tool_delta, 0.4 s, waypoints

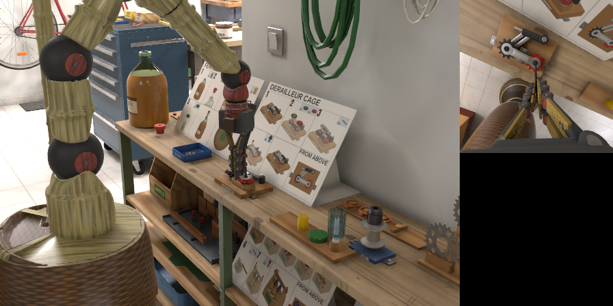R 15 615 1529, 1 100 -1, 86 -1 -50, 3. Base. Camera 708, 0 35 94, 100 1 0

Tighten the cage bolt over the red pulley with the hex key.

R500496501500500510497 B500500500
